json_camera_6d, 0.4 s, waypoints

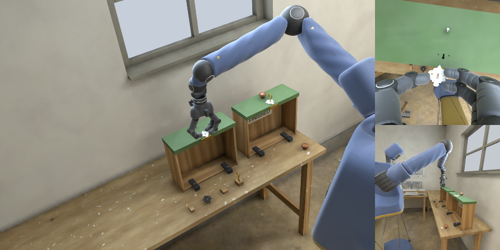R 82 43 1613, 15 81 56, 83 -41 37, 27, tips 0 -27 158, 15 22 160, -15 22 160. Base. Camera 1268, -15 -81 -57
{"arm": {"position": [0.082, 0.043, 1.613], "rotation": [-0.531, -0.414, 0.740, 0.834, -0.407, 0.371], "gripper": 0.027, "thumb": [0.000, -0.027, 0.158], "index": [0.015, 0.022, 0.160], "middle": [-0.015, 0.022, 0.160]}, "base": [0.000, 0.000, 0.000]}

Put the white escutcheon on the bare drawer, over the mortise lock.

{"arm": {"position": [0.083, 0.031, 1.633], "rotation": [-0.531, -0.417, 0.738, 0.834, -0.410, 0.369], "gripper": 0.012, "thumb": [0.000, -0.024, 0.157], "index": [0.015, 0.019, 0.159], "middle": [-0.015, 0.020, 0.159]}, "base": [0.000, 0.000, 0.000]}
